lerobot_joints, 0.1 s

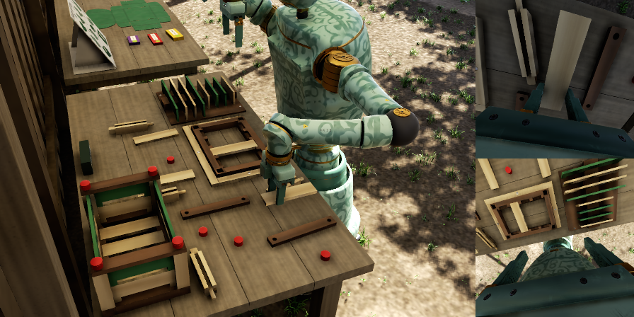R joints 141 21 -80 109 -92 123 -129, 345 -47 327, 0 0 -100, 0 -100 0, 110. L joints 105 92 -96 120 121 -104 -118, 393 443 57, 0 0 -100, -1 100 0, 41. Torso joints 217. Base. Camera 819 1300 869, -28 -76 -59, -94 34 0
{"right_j1.pos": 140.5, "right_j2.pos": 21.5, "right_j3.pos": -79.7, "right_j4.pos": 108.9, "right_j5.pos": -92.0, "right_j6.pos": 123.1, "right_j7.pos": -128.6, "right_grip.pos": 100, "left_j1.pos": 105.3, "left_j2.pos": 91.6, "left_j3.pos": -95.6, "left_j4.pos": 120.1, "left_j5.pos": 120.5, "left_j6.pos": -104.3, "left_j7.pos": -117.9, "left_grip.pos": 37, "t1.pos": 216.6, "forward.pos": 0.0, "left.pos": 0.0, "turn_left.pos": 0.0}

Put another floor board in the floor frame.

{"right_j1.pos": 140.2, "right_j2.pos": 21.6, "right_j3.pos": -79.8, "right_j4.pos": 109.1, "right_j5.pos": -92.1, "right_j6.pos": 122.9, "right_j7.pos": -128.5, "right_grip.pos": 100, "left_j1.pos": 107.3, "left_j2.pos": 85.6, "left_j3.pos": -94.5, "left_j4.pos": 123.6, "left_j5.pos": 124.4, "left_j6.pos": -108.2, "left_j7.pos": -106.7, "left_grip.pos": 28, "t1.pos": 218.2, "forward.pos": 0.0, "left.pos": 0.0, "turn_left.pos": 0.0}
